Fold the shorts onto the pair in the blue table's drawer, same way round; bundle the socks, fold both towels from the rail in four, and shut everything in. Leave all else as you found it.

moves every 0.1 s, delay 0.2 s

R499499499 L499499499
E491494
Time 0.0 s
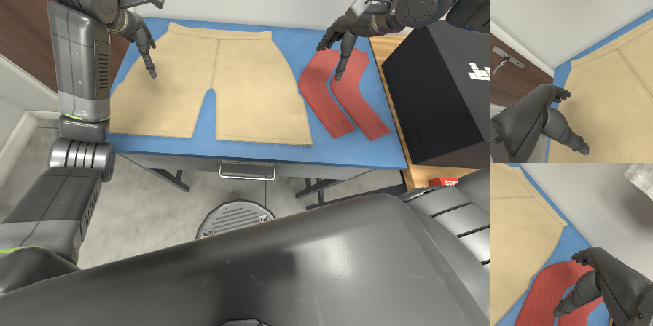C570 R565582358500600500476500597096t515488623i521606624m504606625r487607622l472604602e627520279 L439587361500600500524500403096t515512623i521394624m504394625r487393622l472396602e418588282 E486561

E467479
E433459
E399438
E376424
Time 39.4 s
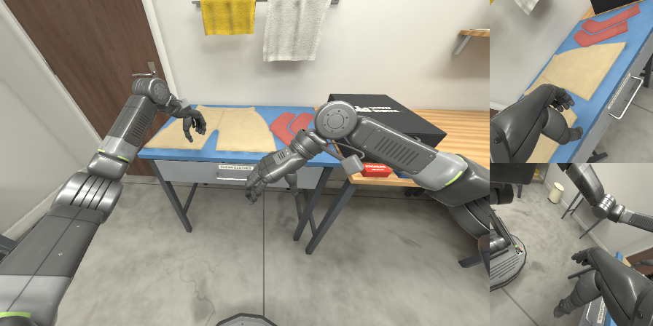C541 R520587317500600500402500482096t515488623i521606624m504606625r487607622l472604602e606560286 L454587390500600500450500413047t515484625i521422625m504422625r488421621l473420609e417573304 E505533

B532525475
B538530471
B542533468
B547535464
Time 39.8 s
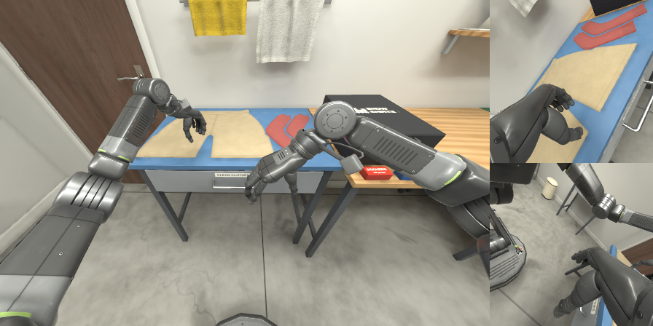C542 R520587317500600500402500482096t515488623i521606624m504606625r487607622l472604602e607560285 L454587390500600500450500413047t515484625i521422625m504422625r488421621l473420609e418573302 E505533

B550537462
B553540459
B555542457
B555541457
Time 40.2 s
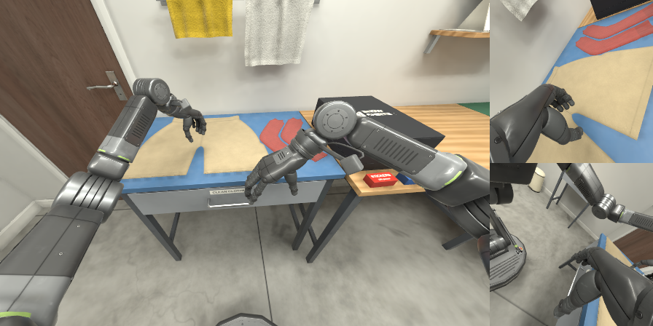C542 R520587317500600500402500482096t515488623i521606624m504606625r487607622l472604602e607560286 L454587390500600500450500413047t515484625i521422625m504422625r488421621l473420609e418573305 E505533

B556542457
B556542458
B555541458
B551538461
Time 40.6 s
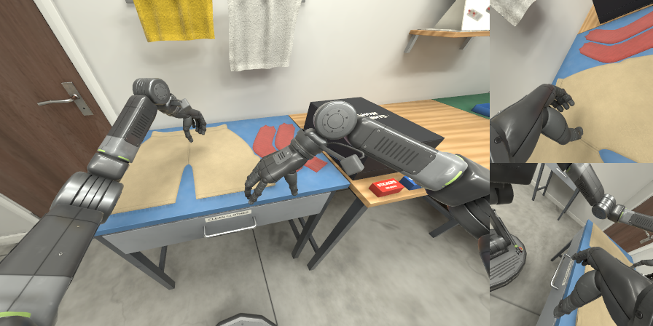C542 R520587316500600500402500482096t515488623i521606624m504606625r487607622l472604602e607560286 L454587390500600500450500413047t515484625i521422625m504422625r488421621l473420609e418573304 E505533

B548536463
B544533466
B539530470
B534527474
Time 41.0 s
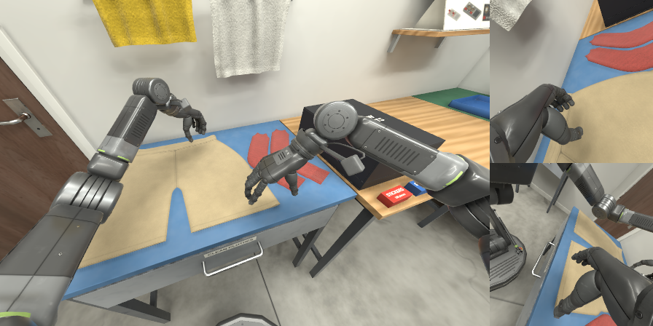C542 R520587316500600500402500482096t515488623i521606624m504606625r487607622l472604602e608560284 L454587390500600500450500413047t515484625i521422625m504422625r488421621l473420609e419573300 E505533

B528522478
B521517483
B514511488
B508506494
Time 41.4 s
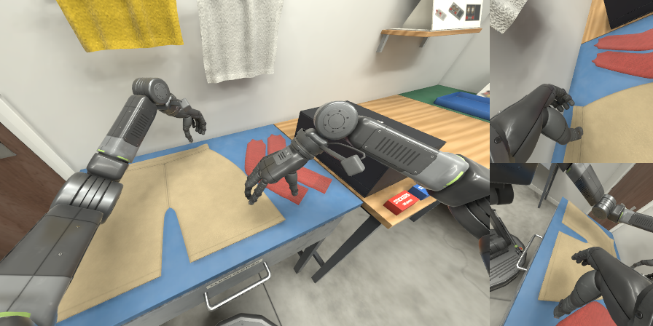C542 R520587316500600500402500482096t515488623i521606624m504606625r487607622l472604602e607560285 L454587389500600500450500413047t515484625i521422625m504422625r488421621l473420609e418573303 E505533

hold
hold
hold
hold
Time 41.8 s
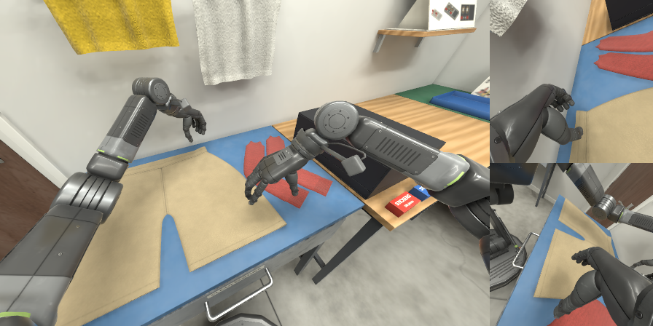C542 R520587316500600500402500482096t515488623i521606624m504606625r487607622l472604602e607560285 L454587389500600500450500413047t515484625i521422625m504422625r488421621l473420609e418573303 E505533

hold
E505506
E518526
E533549
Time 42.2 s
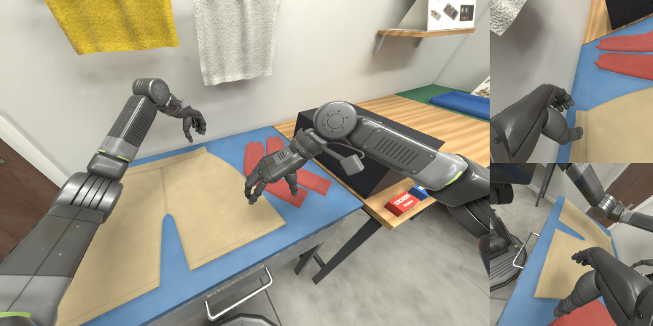C542 R520587316500600500402500482096t515488623i521606624m504606625r487607622l472604602e607560286 L454587390500600500450500413047t515484625i521422625m504422625r488421621l473420609e418573304 E505533

E540561
E533550
hold
hold
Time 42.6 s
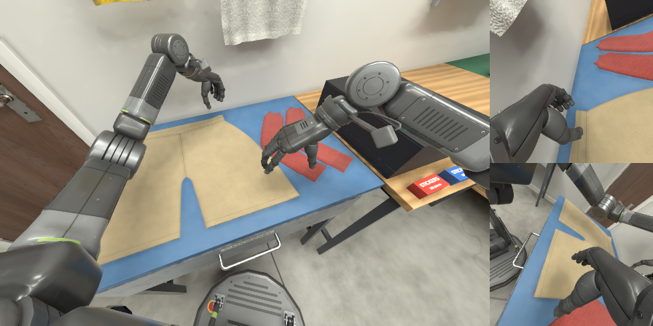C552 R531584316500600500400500495096t515488623i521606624m504606625r487607622l472604602e613556274 L475584397500600500439500420047t515484625i521422625m504422625r488421621l473420609e428569316 E512544

hold
hold
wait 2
R500504499t500501500i500499500m500499500r500499500l500499500 L500504499
R500509499t500506501i500494501m500493500r500493500l500495503 L500509500
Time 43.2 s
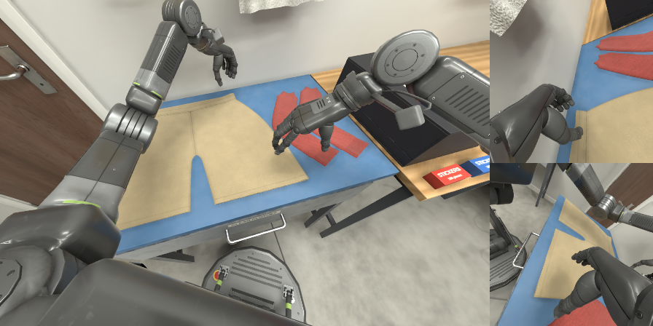C556 R535583315500600500400500499096t515488623i521606624m504606625r487607622l472604602e615555270 L482583399500600500436500423047t515484625i521422625m504422625r488421621l473420609e432568321 E515548

R500512498t500512501i500489501m500488500r500488500l500492504 L500512500
R501512499t500515501i500486501m500488500r500488500 L500511500
R501512499t500513500i500488500m500488500r500488500l501493503 L500511500
R500511499t500512500i500489500m500488500r500488500l501493503 L500511500
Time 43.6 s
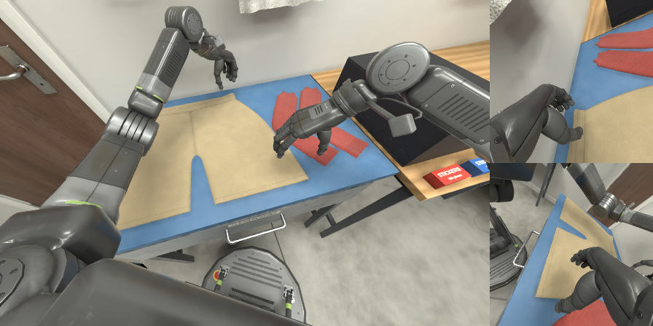C556 R535587315500600500400500499084t515497624i521596626m504597625r488597622l472598606e615557270 L482587399500600500436500423047t515484625i521422625m504422625r488421621l473420609e432570320 E515548

R500511499t500512500i500489500m500488500r500488500l500489502 L500511500
R500512499t500506500i500495500m500494500r500495500 L500511500
R500512499t500504500i500495500m500495500r500495500l500495500 L500511500
R500512498t500499500i500499500m500499500l500495500 L501511500
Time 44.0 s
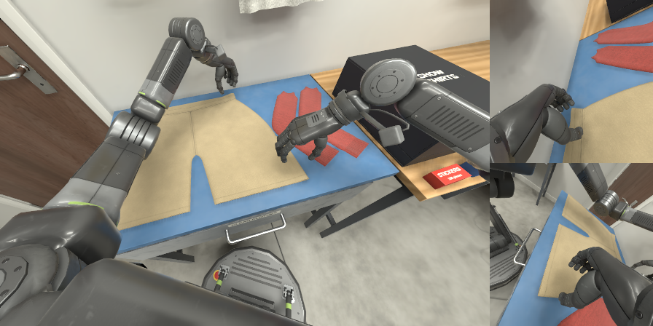C556 R535592315500600500400500499054t515513624i521581626m504582625r488582622l473586609e616560269 L482592400500600500436500423047t515484625i521422625m504422625r488421621l473420609e432573319 E515548

R501512498t500507499i500495499m500497499r500497500 L501511500
R501511499t500501500i500498500m500498500l500498500 L500511499
R500511499t500505500i500497500m500498500l500499500 L500512499
R500512499t500499500i500501500 L500511500
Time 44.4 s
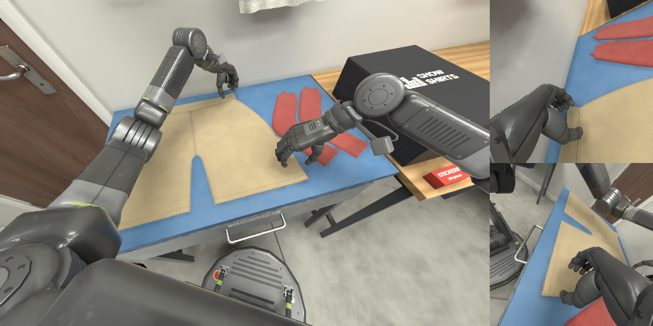C556 R535598315500600500400500499046t515517624i521577625m504579625r488579622l472580609e616563268 L482598400500600500436500423047t515484625i521422625m504422625r488421621l473420609e432575319 E515548

R500512499t500499500i500501500 L500511500
R500511499e501502498 L500511500
R500509499 L500509500
R500505499 L500505499
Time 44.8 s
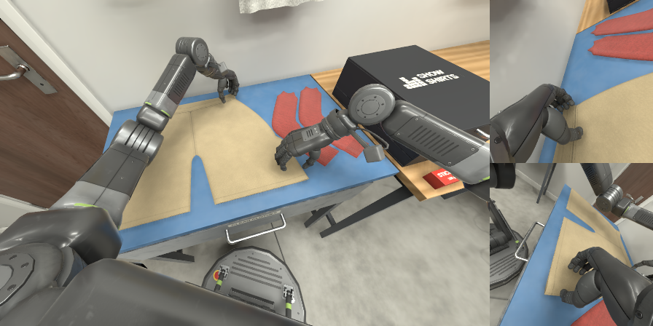C556 R535603315500600500400500499046t515517624i521577625m504578625r488579622l472580609e616566267 L482603401500600500436500423047t515484625i521422625m504422625r488421621l473420609e432578318 E515548

R500504498 L501504499
R500504499 L500504499
R501505499 L500504499
R500504499 L500504499
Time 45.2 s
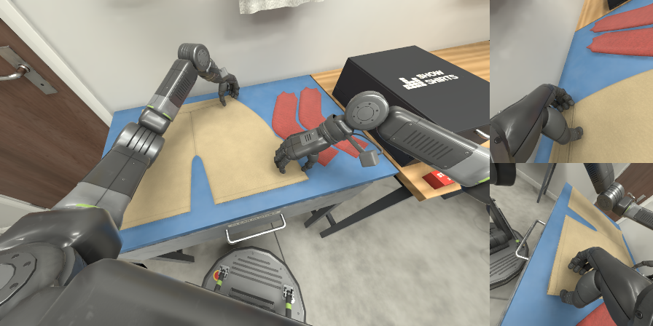C556 R535606315500600500400500499046t515516624i521578625m504578625r488579622l472580609e616566267 L482606401500600500436500423047t515484625i521422625m504422625r488421621l473420609e432579317 E515548

R500502499
hold
hold
Rt500503500i500499500r500495500l500495500 Lt500497499i500501500r499505500l500504500
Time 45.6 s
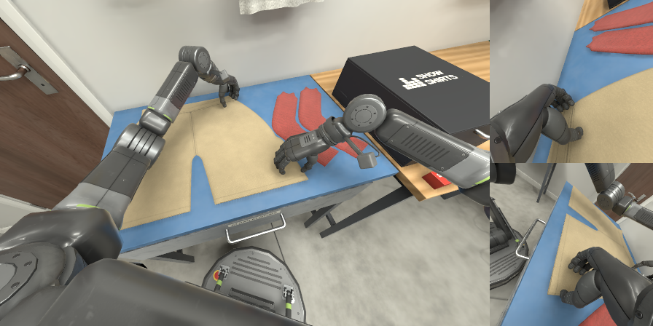C556 R535608315500600500400500499046t515516624i521577625m504577625r488579622l472580609e616567267 L482607401500600501436501423047t515485625i521422625m504423625r488421621l473420609e432580317 E515548

Rt501509499i500495500m500498500r500494500 Lt500490499i500504500m500502500r499506500l500506500
Rt501515498i500492499m500496500l500496500 Lt501484498i500507500m500503500r500505500
Rt501514498i500491499m500495500r500497500l500497500 Lt501484497i500508499m500504499r500503500
Rt501513497i500490498m500494499r500496500l500496500 Lt501484496i500509498m500507499r500504500l500503500
Rt500506499i500494499r500495500l500495500 Lt500493499i500506499r500505500l500505500
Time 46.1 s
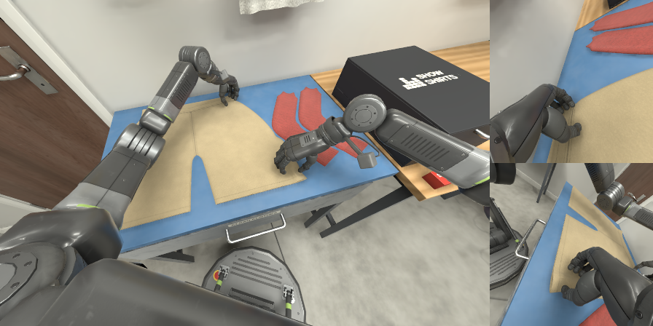C556 R535608315499600500400499499032t516527623i521573625m504575625r488573622l472575609e616568267 L483607401500600501436501423033t516474623i521427625m504425625r487427621l472425609e432580317 E515548

Rt500501500m500496500r500495500l500495500 Lt500499500l500505500
Rt499497501i500498500r500496500 Lt500503502m500502501r500504500l500504500
Rt499499500i500497500m500497500r500497500l500497500 Lm500502501r500504500l500503500
Rt500500501m500498500r500498500 Lt500503501i500500501l500503500
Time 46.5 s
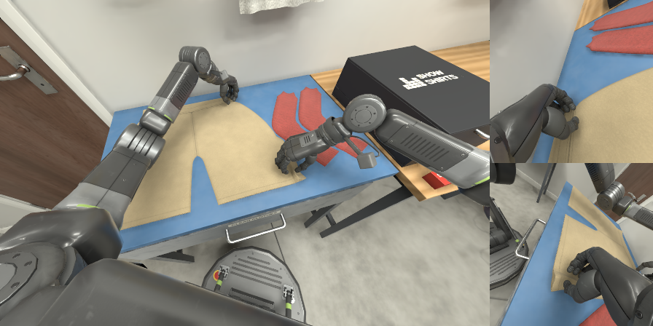C556 R535608315500600500400500499019t516534622i521567624m504570624r488567622l472569609e616568267 L483608401500600500436500423017t516464621i521434624m504431624r487432621l472430609e432580317 E515548

Rt500506499i500495500m500496500r500498500l500498500 Lt500497499i500503500m500503500r500503500l500503500
Rt501509498i500494499m500496500
Rt501515495i500490498m500493499r500498500l501498500 Lt500490498i500506499m500504500l500502500
Rt501511496r500497500l501497500 Lt501490497i500506499m500504500r500501500
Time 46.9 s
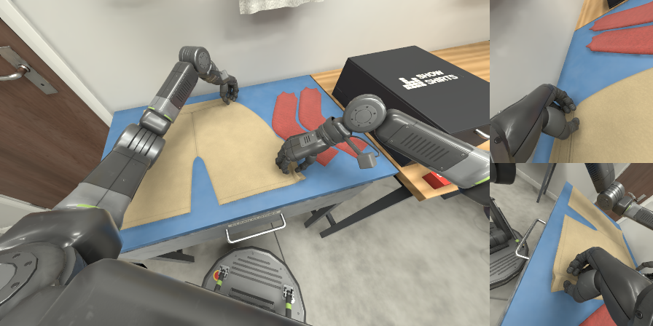C556 R535608315500600500400500499017t516534622i521565624m504568624r488565622l472567609e616568267 L483608401500600500436500423017t516466622i521435625m504433624r487436621l472434609e432580317 E515548

Rt501510497i500492498m500494499r500497500l500496500 Lt502484494i500510497m500506499r500502500l500502500
Rt501507498r500497500 Lt501488495m500505499r500503500l500503500
Rt501511496i499490497m500495499r500496500l500497500 Lt501490496i500507498m500505499r500503500l500503500
Rt501510496l500497500 Lt501493498r500503500l500503500
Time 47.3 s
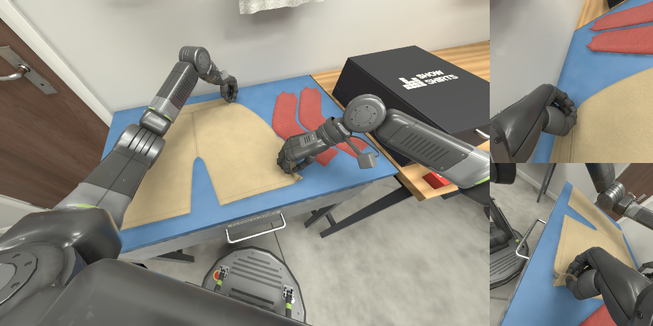C556 R535608315500600500400500499001t516544620i521560624m504561624r488562622l472563609e616568267 L482608401500600500436500423000t517453618i521443623m504439623r487438621l472436609e432580317 E515548

Rt501508497i500491497r500496499 Lt498516506i500495502m500497502r500499500l500499500
Rt501506498i500492498m500497500l500498500 Lt499511504i500496501r500501500l500501500
Rt501509496i500490497m501496499 Lt500502501i499500500m500499501r500502500l501502500
Rt501510496r500497500l500499500 Lt501488496i499505499m500502500
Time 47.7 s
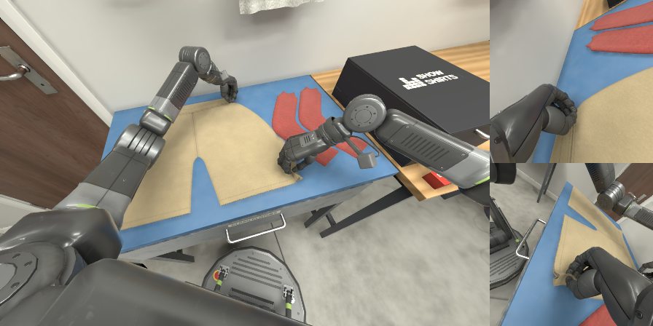C556 R535608315500600500400500499000t516544620i521559624m504559624r487559622l472560609e616567267 L482608401500600500436500423002t516457621i521442624m504441623r487440621l472438609e432580317 E515548

Rt502518492i499486495m500494498l500499500 Lt502479492i499511497m500505499
Rt502520490i499485494 Lt503479489i500512495m500505498
Rt502521490i499484494m500493497r500497499l500499500 Lt503482490i500513495m500505498r500501500l500501500
Rt503521489i500483493m501493497l500498500 Lt503483491r500501500
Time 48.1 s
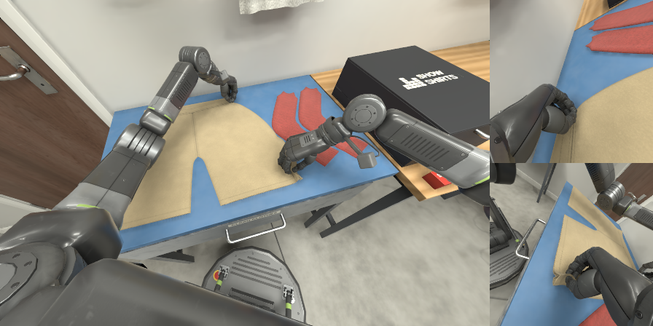C556 R535608315500600500400500499000t516544621i520559625m504558624r487558622l472558609e616567267 L482608401500600500436500423000t516451619i520443624m504443623r487443621l473441609e432580317 E515548

Rm501492497r500497499 Lt499513506i500498502m500497503r500501500l500502500
Rt503522489i500482493r500497499 Lt499509506i500501501m500500503r500504500l500505500
Li500502501r500504500
Rr501497499 Lt500500502i500504501m500503501r500505500l500505500
Ri498482493m500492497l500499500 Lt500497500i500504500m500504500r500505500l500505500
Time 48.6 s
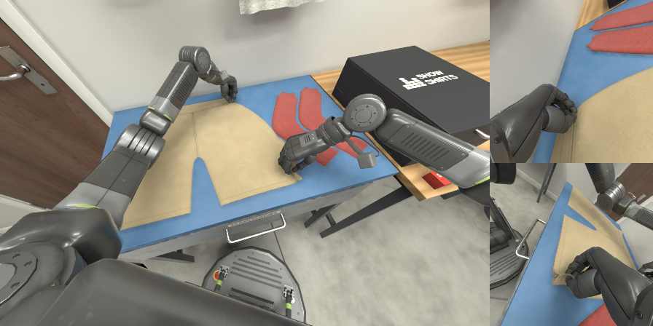C556 R535608315500600500400500499000t517545621i522559625m504558625r487557622l472556609e616567267 L482608401500600500436500423000t515456623i521443625m504444624r487445621l473444609e432580317 E515548

Rr500497500 Lt500496500i500506499m500504500r500505500
Rt502523488m500491496r500497500 Li500507499m500505500l500503500
Ri498481492 Lm500505500
Rr500497499l501499500 Lt501495499i499506498m500503500
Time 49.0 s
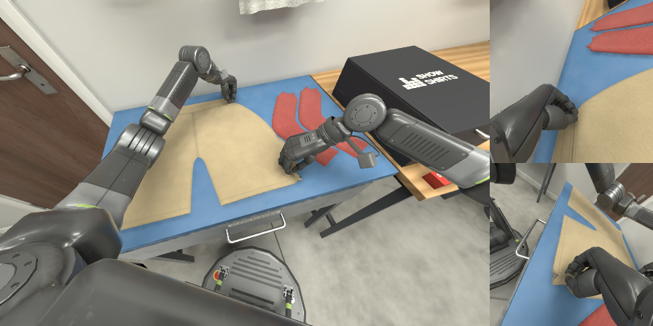C556 R535607315500600500400500499000t517545621i522559625m504558625r487556622l472555609e616567267 L483607401500600500436500423000t514456625i521446626m504448625r487451622l472450609e432580317 E515548

Lt502482494i498510496m500504498
Lt504469486i498516493m501507496
Lt506462481i498519491m501508495
hold
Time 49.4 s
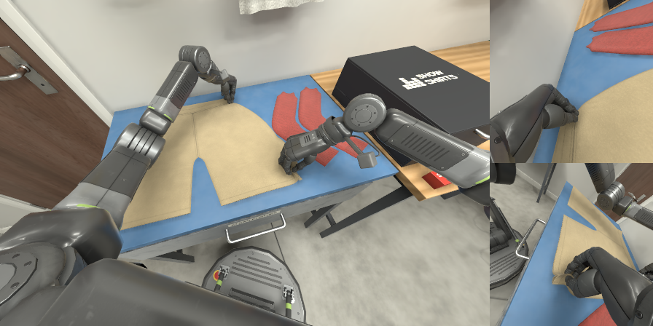C556 R535607315500600500400500499000t517545621i524558625m504557625r487555622l473554609e616567267 L483607401500600500436500423000t514456625i521449626m504451625r487453621l472451609e432580317 E515548

Rr501497499
hold
hold
Ri496482493
hold
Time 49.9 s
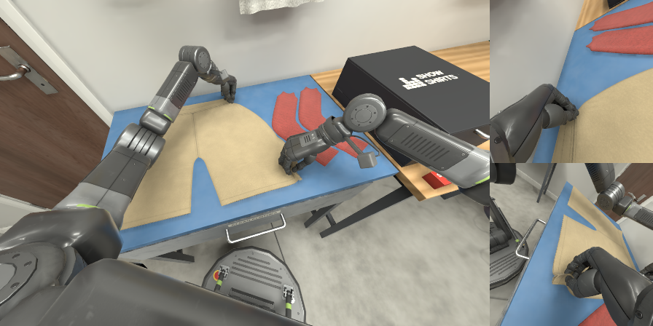C556 R535607315500600500400500499000t517545621i524558625m504557625r487554622l473554609e616567267 L482607401500600500436500423000t514451624i522448626m504451625r487453621l472451609e432580317 E515548

hold
Rt503523488i499481492
Rm501492497
L500499499
Rl500499500 L500495499
Rt503524488 L500491499
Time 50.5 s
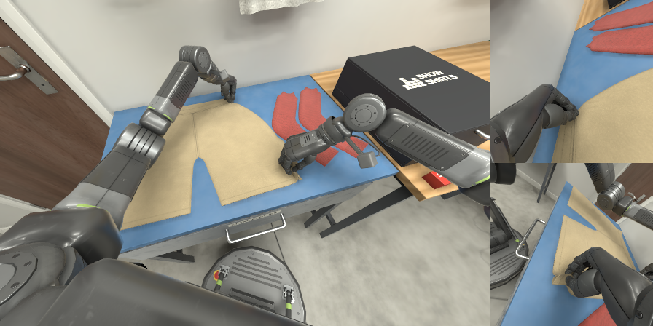C556 R535607315500600500400500499000t516545621i522558626m504556625r488554622l473554609e616567267 L482607401500600500436500423000t514451624i522448626m504451625r487453621l472451609e432580317 E515548

L500487499
L501488498t505472485i497517492m501505496r500498501l499497501
Ri497480492r500498500 L502492496500501500500t503496497i499499499m500490501r499487502l497486503
Rm500491496 L502496495501502500500t501528502i499475502m500474502r498471502l498469502
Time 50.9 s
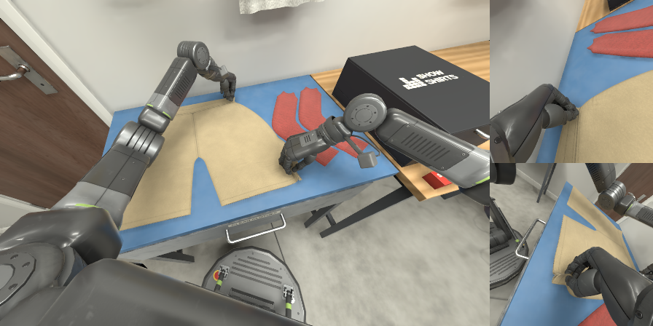C556 R535607315500600500400500499000t517546621i523558626m504556625r488553622l473553609e616567267 L482604401500600500436500423000t514451624i522448626m504451625r487453621l472451609e432579318 E515548

Rt503524487 L502497495501502499500t500544503i498468501m499465502r500463500l501470500
Rr500498499l500499500 L502498495500502499500t501540503i499475500m500475500r501475498l502479498
L502497495500502499500t500522499i498485498m501487498l502491498
Rr500498499 L502498495501502500500r501497499l502493498
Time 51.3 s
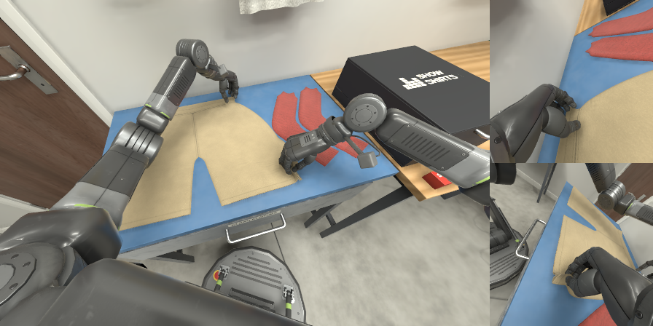C556 R535607315500600500400500499000t516545622i521558626m503556625r487553623l473553609e616567267 L483603400501600501434501425042t515479626i523424627m503420627r486420623l470420612e431579317 E515548

L501498495501502500500i499496499
L501498494501502500500
L502497495500502499500
L502497495500502499500
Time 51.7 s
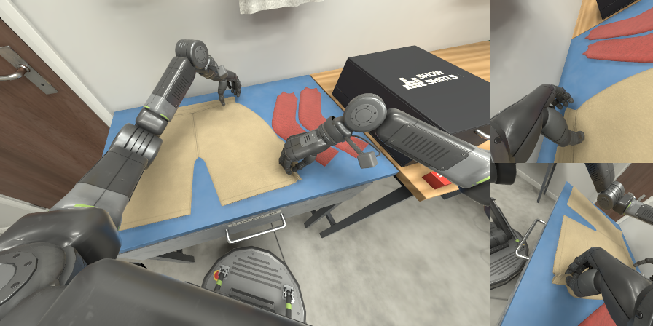C556 R535607315500600500400500499000t516545622i521558626m503556625r487552622l473552609e616567267 L484602398501600502432502427064t515492625i521414625m504413625r488413622l473412609e430580317 E515548

L502497495501502499500
L502498494501502500500
L502498495500502500500
Rt503525487 L502498495500502499500
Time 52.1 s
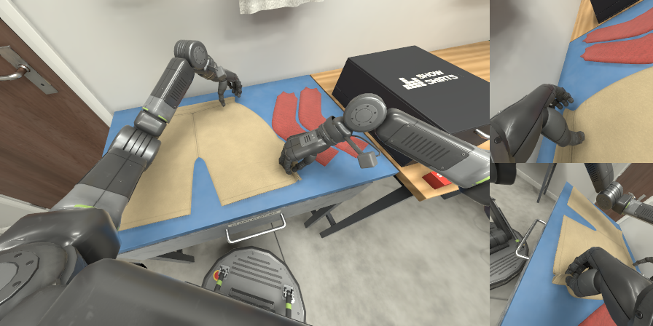C556 R535607315500600500400500499000t516545622i521558626m503556625r487552622l473552609e616567267 L484601396502600503430503429064t515492625i521414625m504413625r488413622l473411609e429581316 E515548

L502497495500502499500
L502498495501502500500
Ri498479491m501491496 L501498497
L500499499500500500500
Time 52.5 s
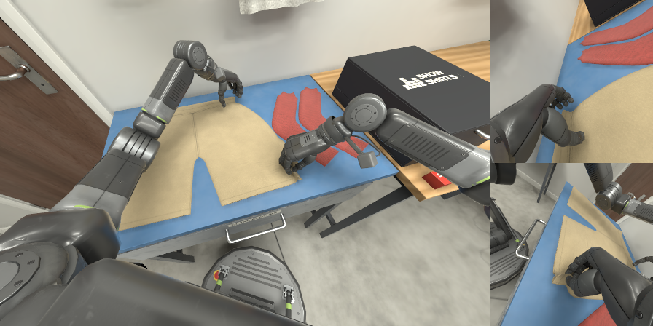C556 R535607315500600500400500499000t516546622i521558626m503556625r487552622l473552609e616567267 L485601394503600503428504431064t515492625i521414625m504413625r488413622l473411609e428582316 E515548

hold
Rr500498500
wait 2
L502498498
hold
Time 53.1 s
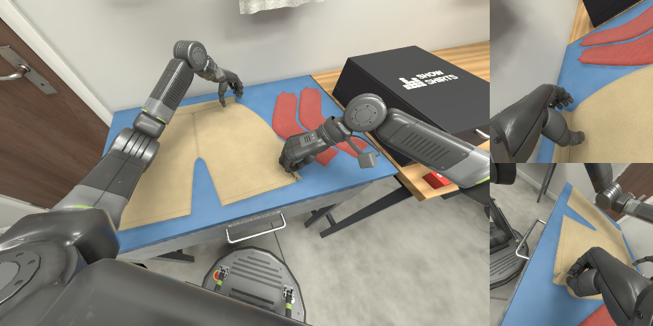C556 R535607315500600500400500499000t514546622i516559626m503555625r487552622l473552609e616567267 L485601394503600503427504431064t515492625i521414625m504413625r488413622l473411609e428582316 E515548

hold
hold
L499502498500505500500
L498506497499510501500
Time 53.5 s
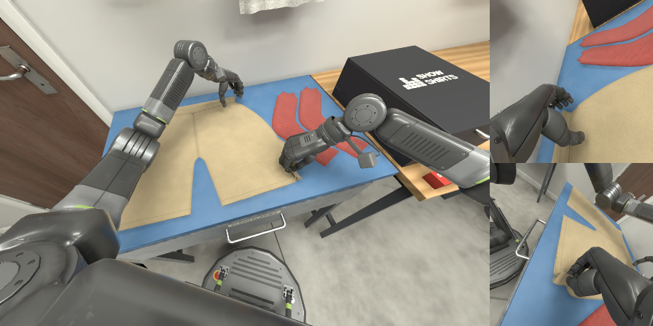C556 R535607315500600500400500499000t514546622i516559626m503555625r487552623l473552609e616567267 L486601394503600503427504431064t515492625i521414625m504413625r488413622l473411609e428582316 E515548

L497508496499512501500
L498507496500511501500
L499506497500507500500
L500505498
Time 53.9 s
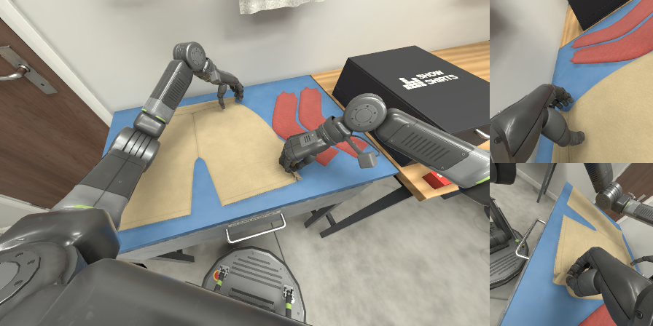C556 R535607315500600500400500499000t514546622i516559626m503555625r487552623l473552609e616567267 L485603393502600502419503442064t515492625i521414625m504413625r488413622l473411609e429582316 E515548

R501502499 L501504499
L500504499
L500505499
L500504499
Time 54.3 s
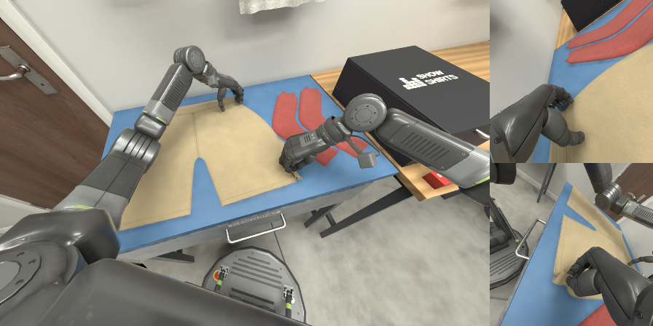C556 R535607315500600500400500499000t514546622i516559626m503555625r487552623l473552609e616567267 L485606392503600502416503445064t515492625i521414625m504413625r488413622l473411609e429582315 E515548

L501502499
hold
L500501499
hold
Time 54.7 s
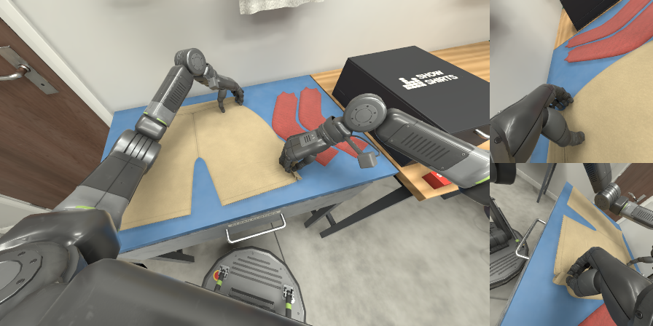C556 R535607315500600500400500499000t514546622i516559626m503555625r487552623l473552609e616567267 L485607393502600502416503445065t515493624i521414625m504413625r488413622l473411609e429583315 E515548

Lt500498500i500502500m500502500r500502500l500501500
Lt501493500i500503500r500506500l500506500
Lt501486499i500507500m500503500
L500501499500500500500t501482499i500508500m500504500r500504500l500504500
Lt501484498i500509499m500506499r500504500l500504500
Lt500490499m500506500r500506500l500506500
